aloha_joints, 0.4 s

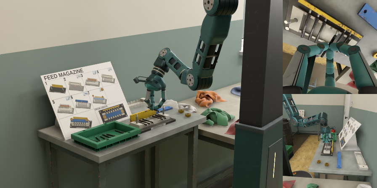R joints 23 15 94 42 -111 86, 456 -84 89, 8 -3 -100, -10 -99 2, 4, tips 0 -12 151, 8 5 150, -8 5 150. Torso joints 836. Base. Camera -785 1507 707, 61 -74 -27, -77 -64 0
[0.399, 0.258, 1.637, 0.729, -1.941, 1.503, 0.02, 0.000, -0.012, 0.151, 0.008, 0.005, 0.150, -0.008, 0.005, 0.150, 0.836, 0.000, 0.000, 0.000]

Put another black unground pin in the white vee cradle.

[0.422, 0.333, 1.364, 0.692, -1.876, 1.398, 0.00, 0.000, -0.009, 0.150, 0.006, 0.003, 0.149, -0.006, 0.003, 0.149, 0.836, 0.000, 0.000, 0.000]
